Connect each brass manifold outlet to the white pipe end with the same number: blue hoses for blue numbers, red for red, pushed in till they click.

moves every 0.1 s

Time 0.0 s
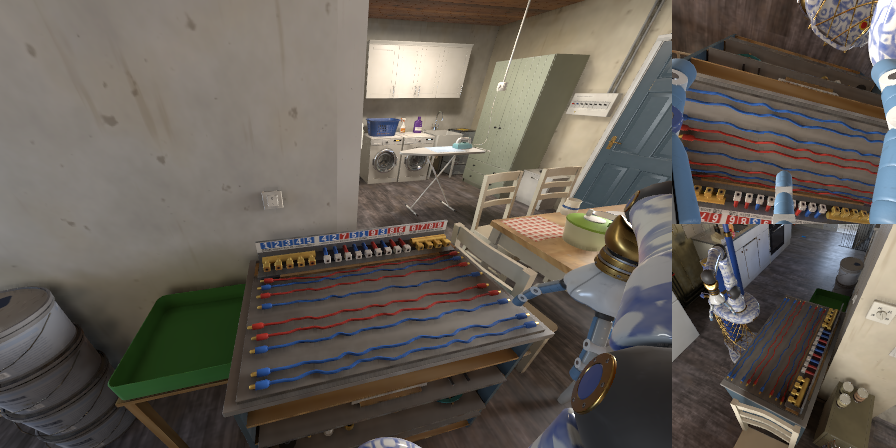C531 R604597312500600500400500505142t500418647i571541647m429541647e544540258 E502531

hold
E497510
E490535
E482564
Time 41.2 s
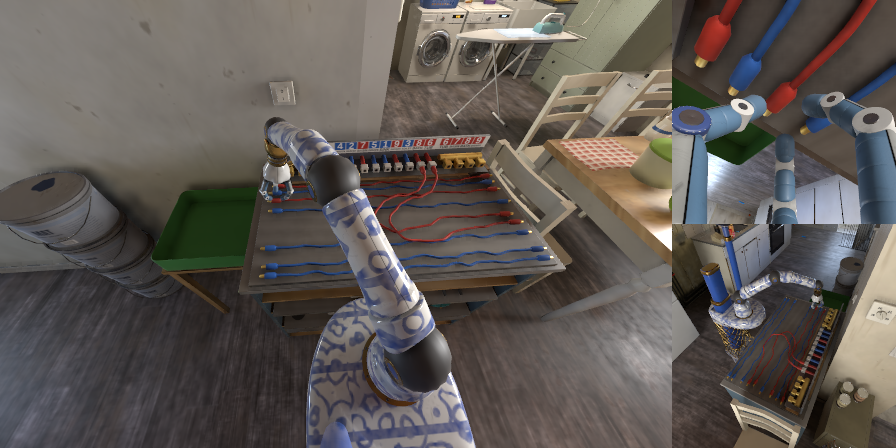C554 R443651393478597498521503402035t500475646i522513647m478514646e497572325 E496553

R496522498500499500500
R498519499
R499514499
hold
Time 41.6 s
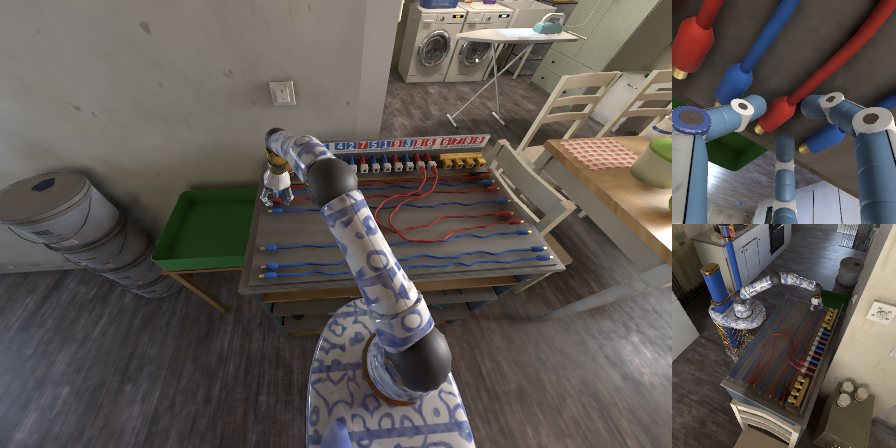C554 R443657393478597498522503402034t500475646i521512646m478514646e496574326 E496553

R500504500i501501501
Ri502502501m499499500
hold
Rt500502500i501500501m501499500
Rt500504500i499499501m504498500
R499503500
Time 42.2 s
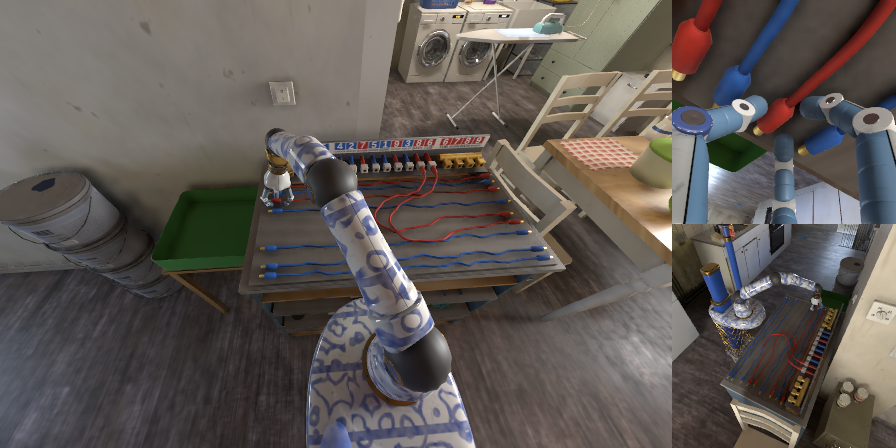C554 R443657393478598498522503402032t500477646i520512645m479512646e496575326 E496553

R499504500t500504500m504498500
Rt500504500i499499501m504498500
R498505500t500504500m504498500
Rt500504500m504498500
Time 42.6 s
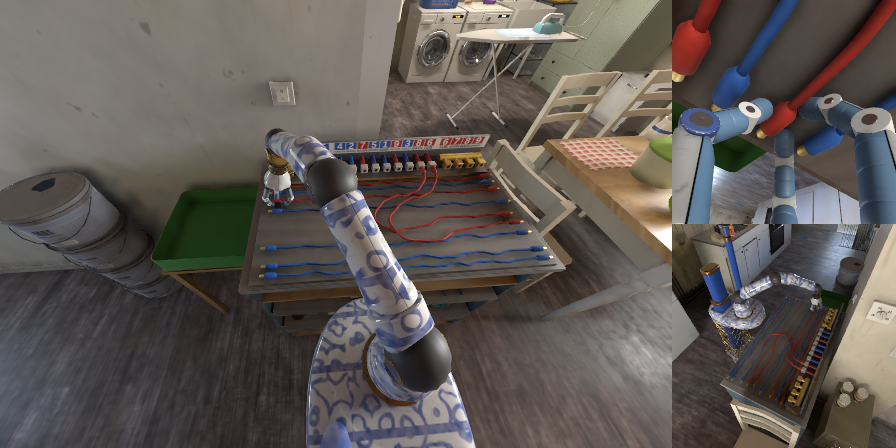C554 R443658393478598498522503402025t500481646i519511645m483510647e496574326 E496553

R498506501t500499500i499499502m499500500
hold
hold
R497506500i499498502
hold
Ri499498501
Ri498498501
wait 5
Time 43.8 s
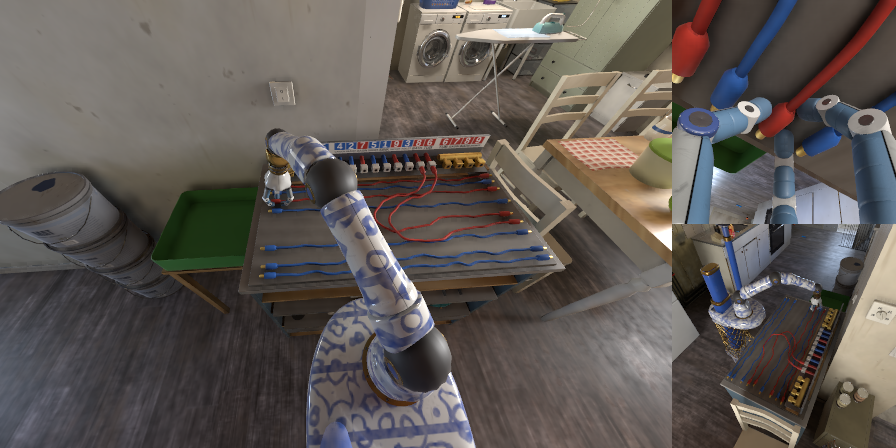C554 R443658393479598498522503402025t500480646i518511645m482511647e496575326 E496553

Rt500508497i492495497m511494495
R496505501t500525486i472483481m531482478
R497503500t500538472i460476460m543475456
Rt500540468i459475454m540474453
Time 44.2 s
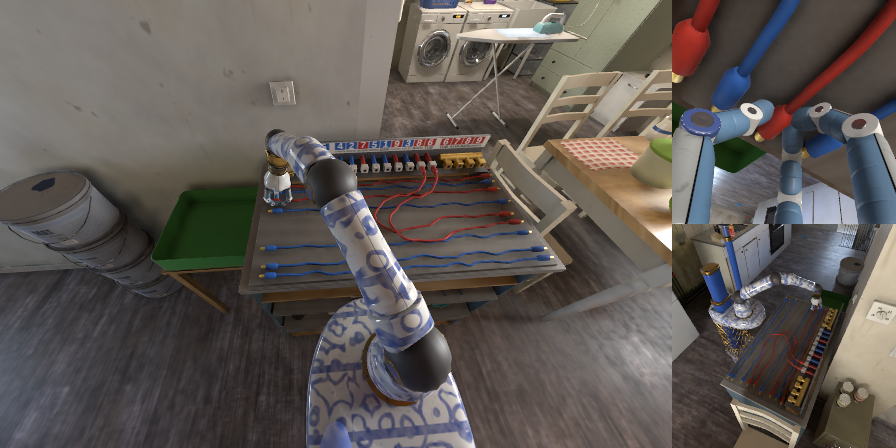C554 R443658393478598498522503402011t500483645i509509641m499510640e496575326 E496553

Ri464475459m531473460
R500500500t500536473i467477466m526475468
Rt500532479i471479474m522477476
Rt500530481i473481477m520478478
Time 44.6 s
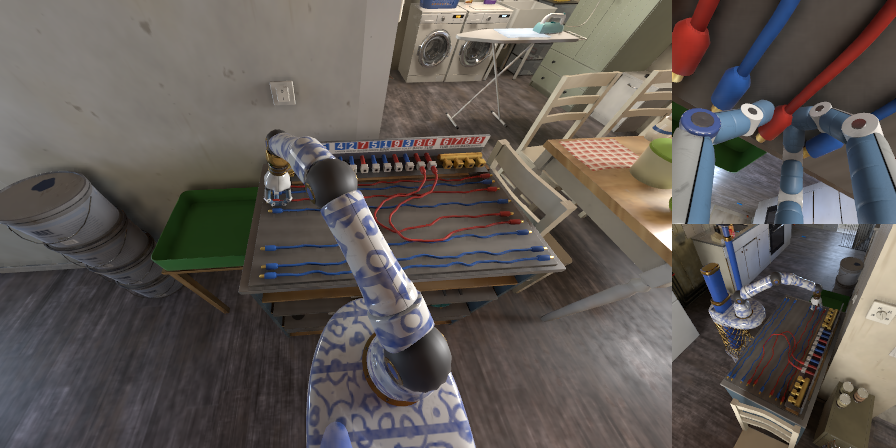C554 R443658393478597498522503402011t500483645i509509642m499510640e496575326 E496553

Ri473480476
hold
hold
R500487500
R502473500
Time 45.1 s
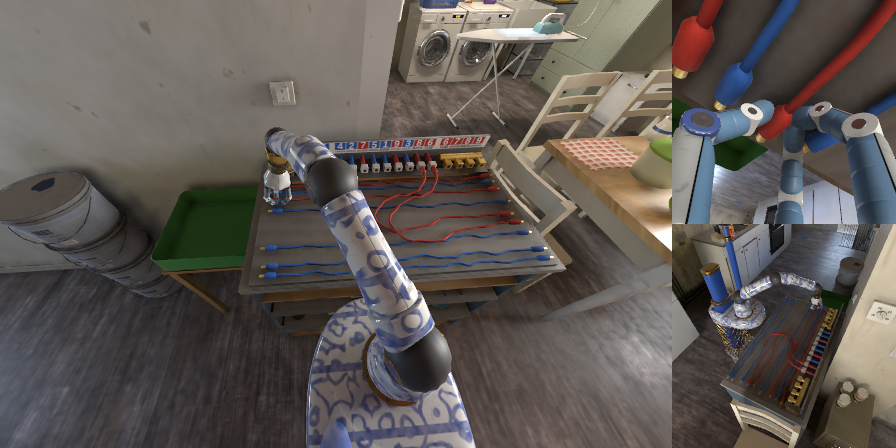C554 R443655393478597498522503402011t500483645i509509642m499510640e496574326 E496553

R511458499
R522454498500502500500e513474488
R536465498500512500500t500532479i471479473m522477475e517467482
R547481497499522500500t500535475i467477467m525476469e520465479
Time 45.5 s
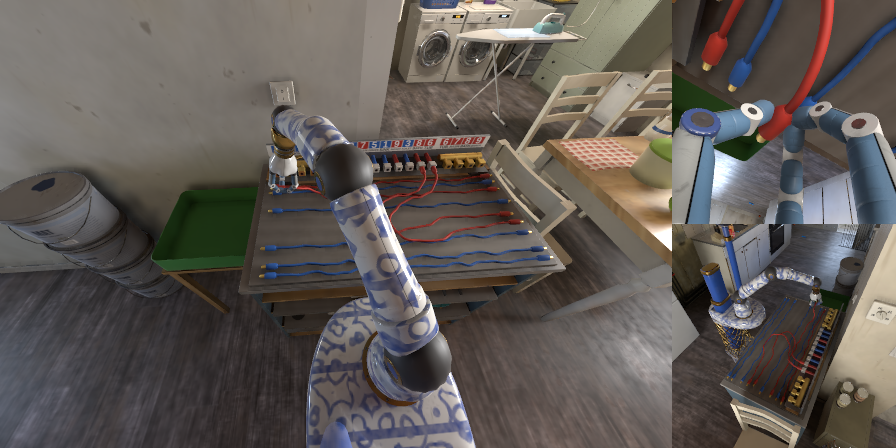C554 R454640392477597501511504401011t500483645i509509642m499510640e501564321 E496553

R556491496499527500500t500531479i471480473m521478475
R561495496499526500500t500532479i470479473m522477475
R563497496499525499500t500536475i467477467m526475469
R563497496499524499500t500539470i464476460m528474462
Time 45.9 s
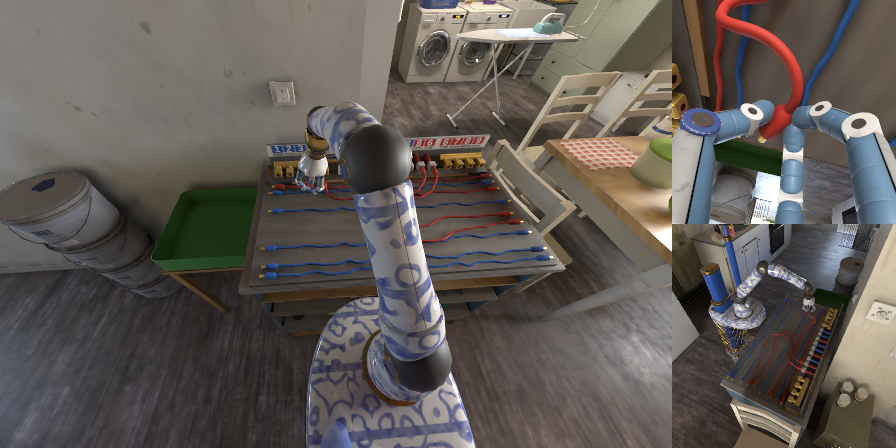C554 R479638390479597508474503404011t500483645i510509642m500510640e512551312 E496553

R563497495500524499500t500535475i467478467m525476469
R564497495500524499500t500531480i472480475m520478477
R563497496499524500500t500532479i470479473m522477475e514489486
R563496496499525500500t500531480i472480475m520478477
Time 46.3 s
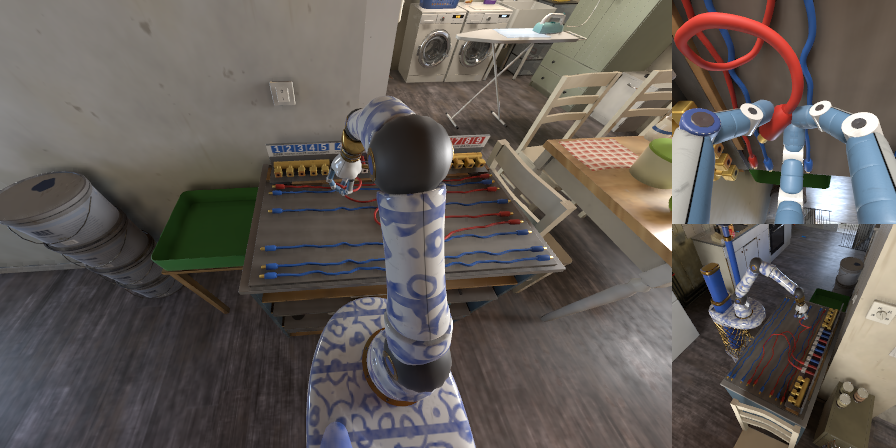C554 R505637389483597515442502418011t500483645i510509642m500510640e520544305 E496553

R562496496499525499500t500534476i468478469m523476471
R563496495499524499500t500537472i465477463m527475465
R563497496499524500500t500534476i468478469m523476471
R563497496499525500500t500531480i471481475m520478477
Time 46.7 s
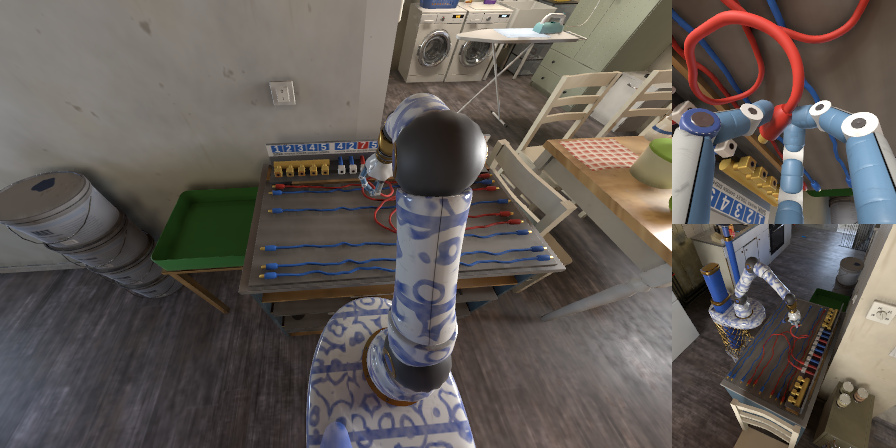C554 R531635387489598519417501444011t500483645i510509642m500510640e526541301 E496553

R562497496499525499500
R561498498500526499500
R557501503500526500500e506506511
R550506511500524500500
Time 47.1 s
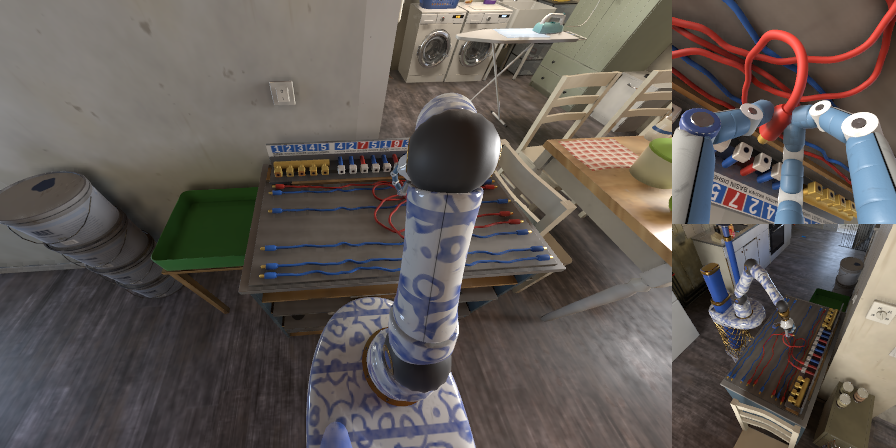C554 R556635387496598521403501478011t500483645i510509642m500510640e530542303 E496553

R535517527499514499500t500533479i469479472m522477475
R521526541500505499500t500536474i466477465m525475468
R508531550t500539470i463476459m528474462
R500530550t500540467i462475456m529473459
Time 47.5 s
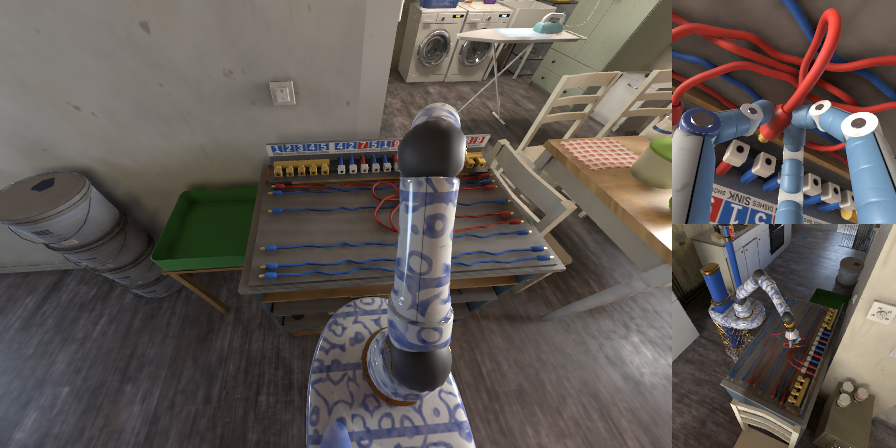C554 R564645404498598520401501486011t500483645i510508642m501510640e533553319 E496553

R496523541t500540468
R495516530i462476457m528473460
R496507517
hold
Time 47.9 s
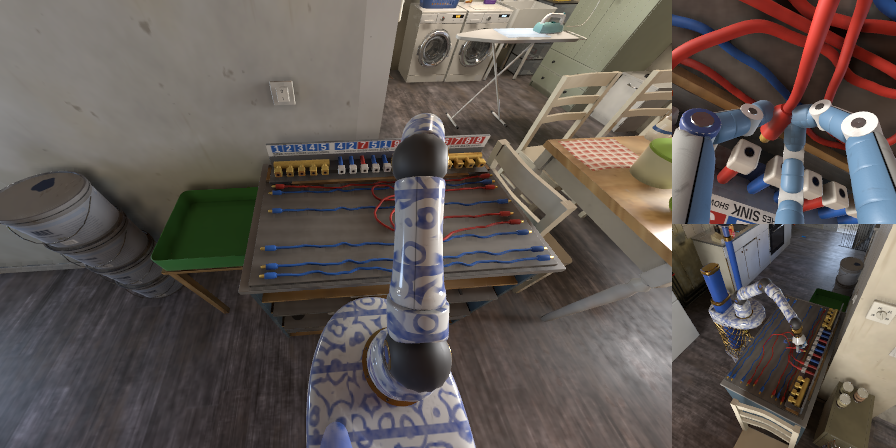C554 R563651414498598521401501486011t500483645i511508642m501510640e535564329 E496553

Rt500539470i463477460m526474463
Rt500535476i466479468m523476471
R499500500500500500500t500530481i471482475m519478478
hold
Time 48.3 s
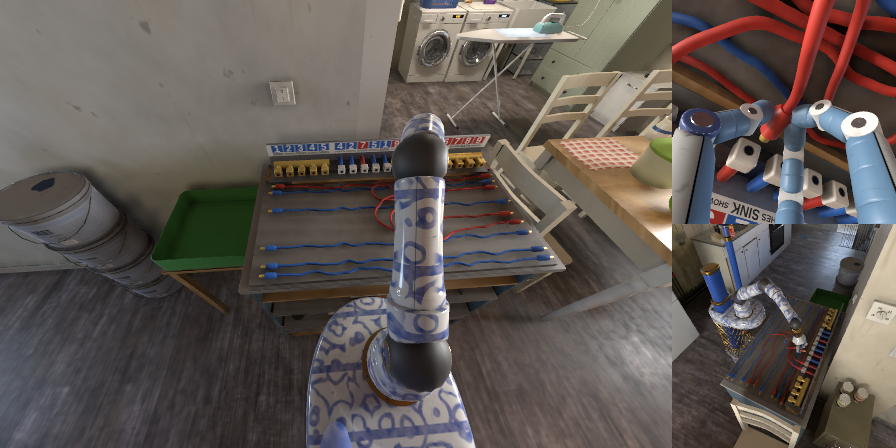C554 R563651414498598521401501486011t500483645i511508642m501510640e535564329 E496553

hold
R499499505501505500500
R499499511503509500500
R498499514503509500500
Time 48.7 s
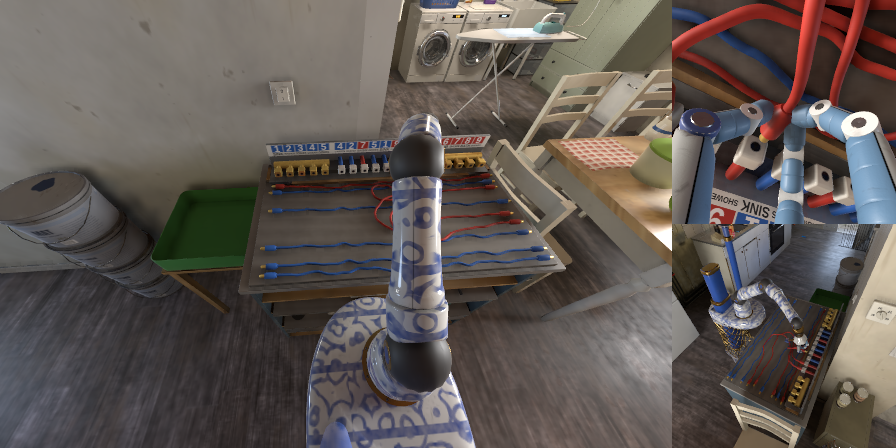C554 R563651417500597523400502494011t500483645i511508643m501510640e534565330 E496553

R498500514502506500500
R498500513501503500500
R499500512
R499499510500503500500
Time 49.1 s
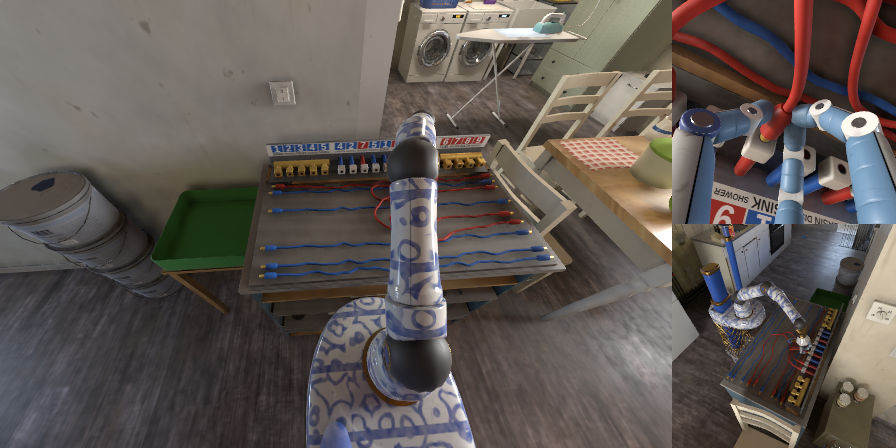C554 R562651422501597524400502498012t500482645i511508643m502510640e534570333 E496553

R498499510500505500500t500533479i468481472m520477475
R497500512501506500500t500536474i464479465m523476469
R497501511501506500500t500539470i461478459m526474463
R496499512501506501500t500541468i459477456m527474461
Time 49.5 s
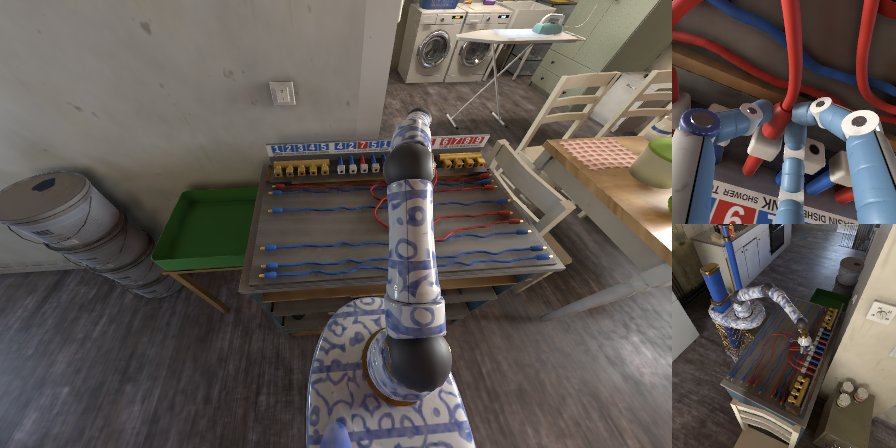C554 R562651425503597523400502507012t500482645i512507642m503509639e533573336 E496553

R495500514501506500500i460477456m526474461
R496500513502504500500
hold
hold
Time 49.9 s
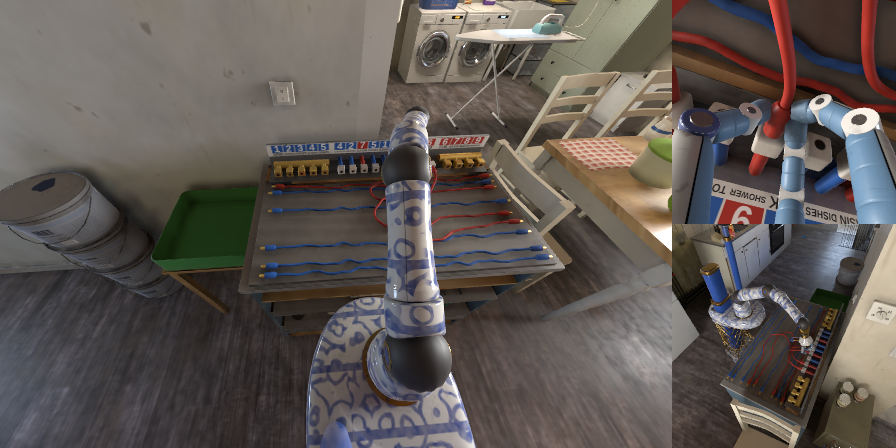C554 R562651427505597523401502513013t500482646i514505642m505508638e533575337 E496553

R499501504501499500500t500534477i465482470m521482473e497501501
R501501499500500500500t500513495i486493493m508492493
R501501499t500499500i500499500m499500500
Rt500498500i501500500m499500500
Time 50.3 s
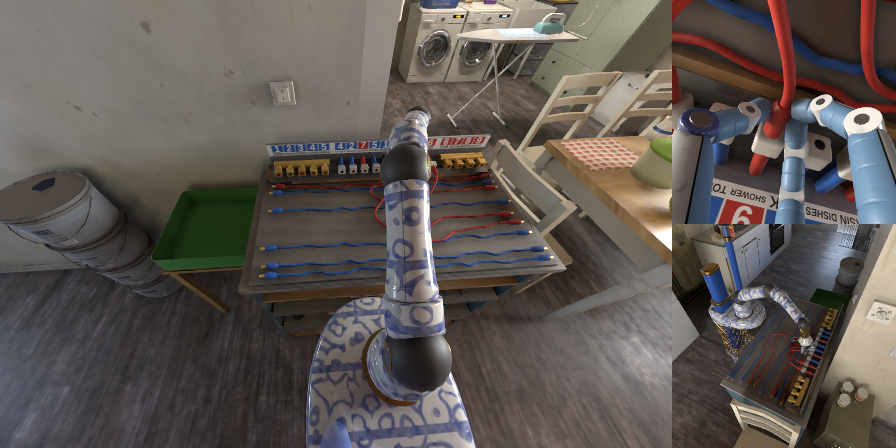C554 R562650426505597522401502513016t500480646i516506643m504509639e532574336 E496553

Rt500498499m498501500
hold
R500498499t500499500i500501500m498501500
R497487496t500499500
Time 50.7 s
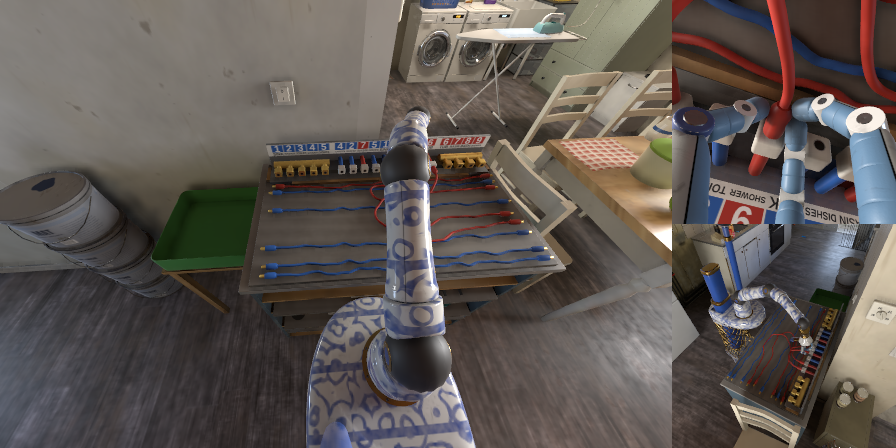C554 R562650425505597523401502513018t500478646i516507643m502510639e532574336 E496553

R491476493
R474469487m494501502
R457469483t500498501i503503502m484503506
R445473481i505504502m481503506
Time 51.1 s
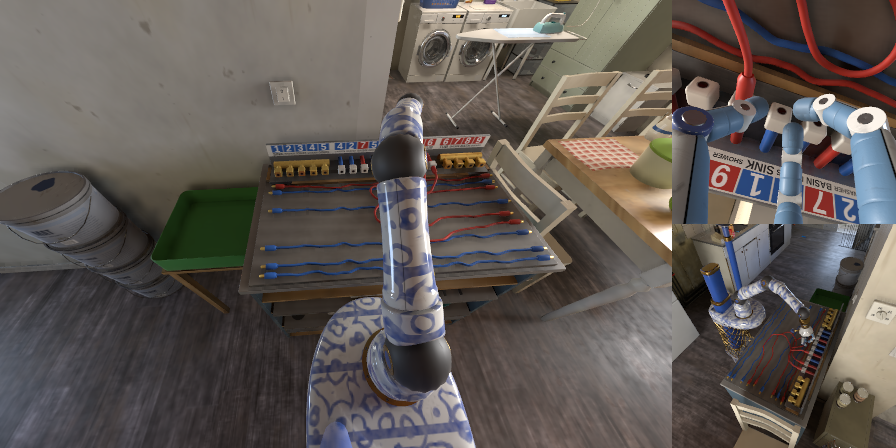C554 R549638420505597523401502513022t500476646i518508644m493512642e526565330 E496553

R443479481500499500500t500498501i505505503m483502505e467478476
R447486485499491500500t500498500m489501503
R453491489499481500500i502502501
R458495492499472500500i501501500m497500501
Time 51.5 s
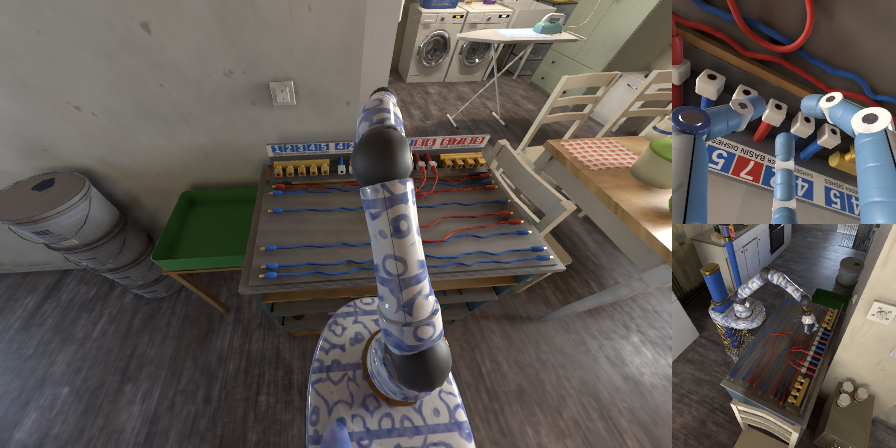C554 R528633414501597523400502495034t500474646i522512647m479513646e516557321 E496553

R459496493500466500500
R458498494500463500500m499500500
R457498495499462500500
R457498495499462500500
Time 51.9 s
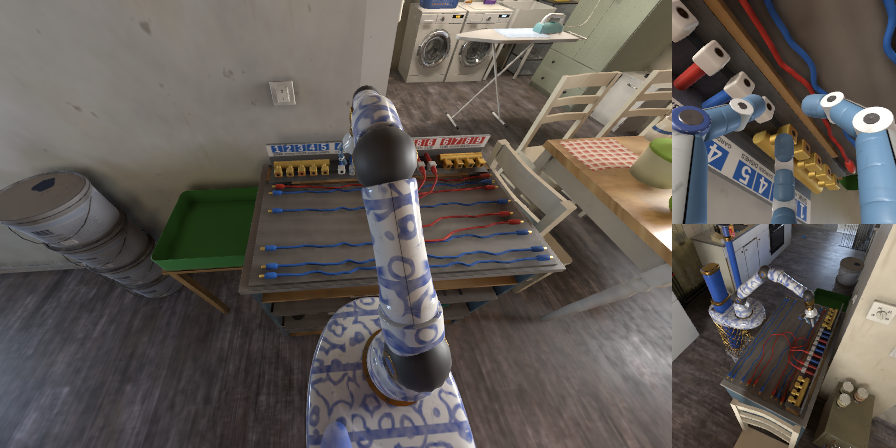C554 R510632412490597520417503445035t500474646i522513646m478513646e516555319 E496553

R456498494500463500500
R456499494500463500500e494507505
R455498495500462500500
R455498495500462500500
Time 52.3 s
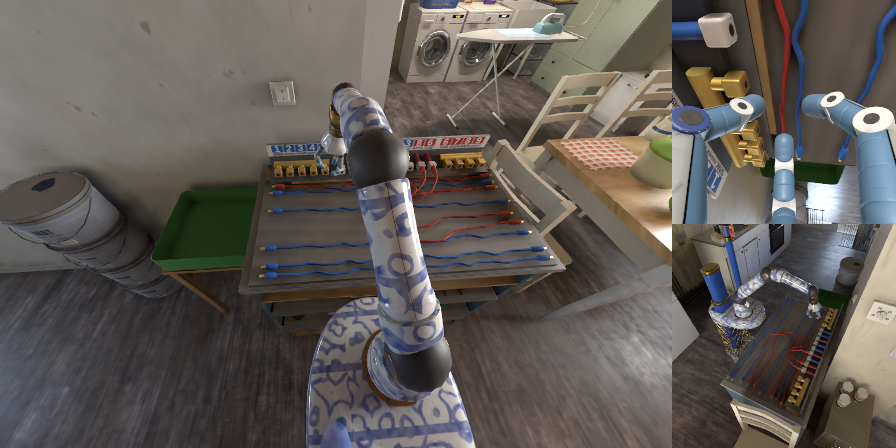C554 R491631409481597512457503410036t500474646i522513646m478513646e514558321 E496553

R457498495500463500500
R457498495500463500500
R458499495500465500500
R465500496500472501500e494523515
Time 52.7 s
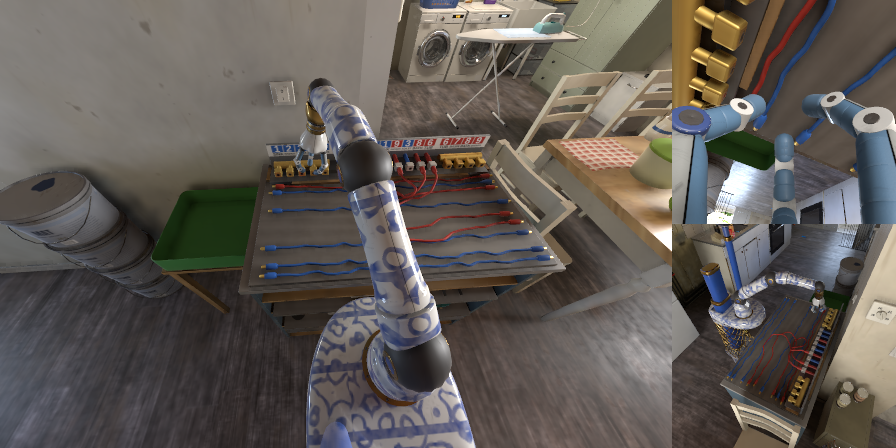C554 R473630407478598501507503400036t500474646i522513646m478513646e511566327 E496553

R476500497500480501500e502519514
R489499499500490501500e506511509
hold
hold
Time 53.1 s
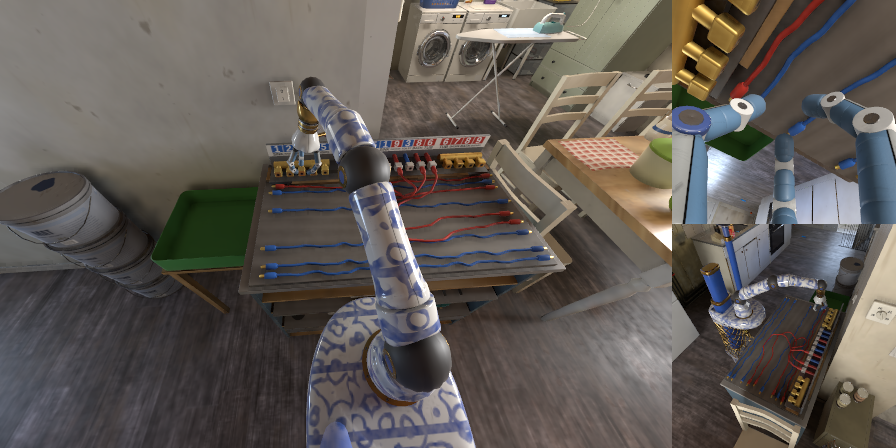C554 R469630406477597498520503402036t500474646i522513646m478513646e511572331 E496553

R500500500500500500500
hold
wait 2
B500507500
B500518500
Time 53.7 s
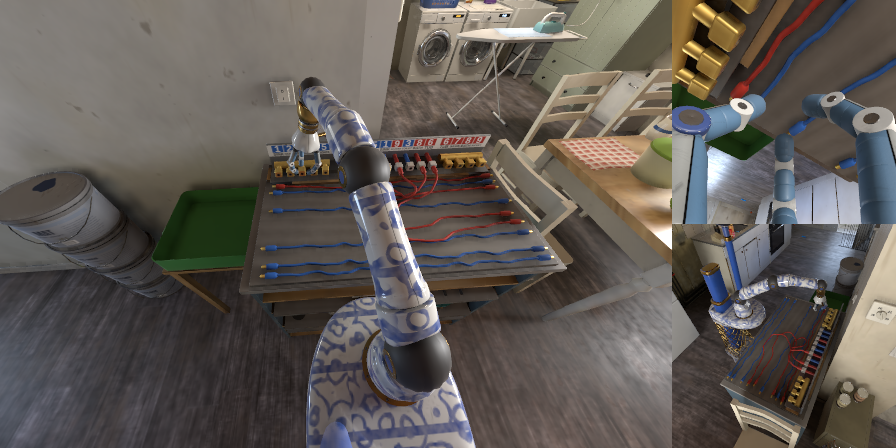C554 R468630406477597498520503402036t500474646i522513646m478513646e511572331 E496553

B500531500
B500539500
B499542500
B499539500
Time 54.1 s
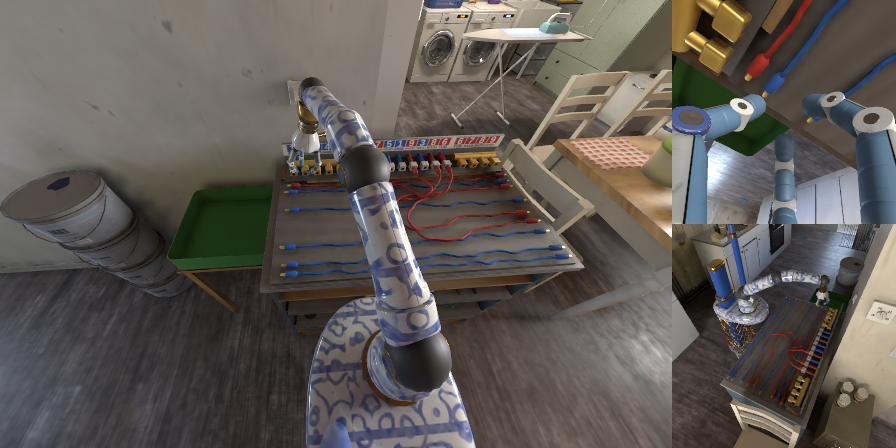C554 R469630406478597498520503402036t500474646i522513646m478513646e514572331 E496553

B500532500
B500522500
hold
hold
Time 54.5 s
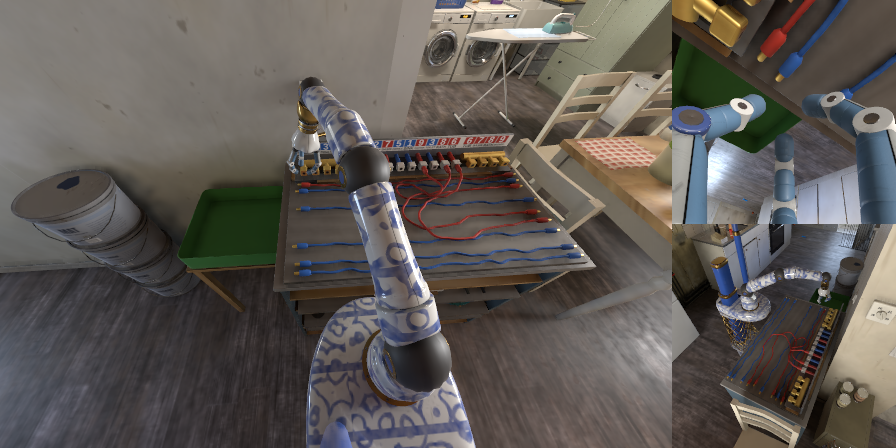C554 R469630406478597498520503402036t500474646i522513646m478513646e512572331 E496553

hold
hold
hold
hold
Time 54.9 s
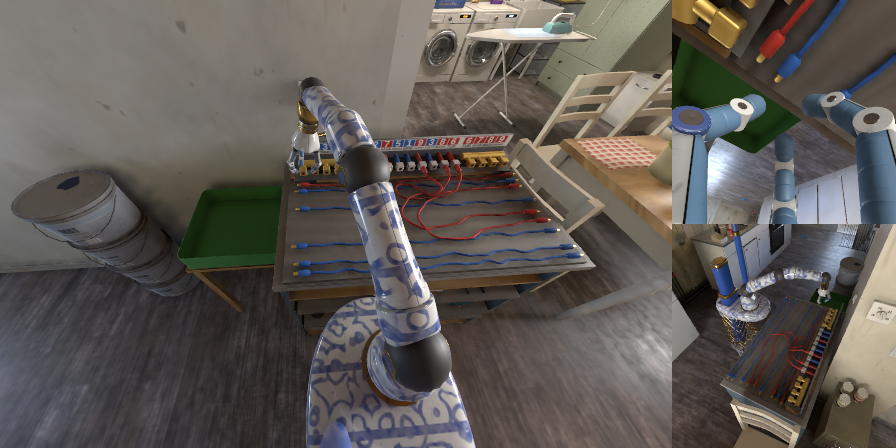C554 R469630406478597498520503402036t500474646i522513646m478513646e511572331 E496553

R500501500
R500508500
R500518500
R500527500
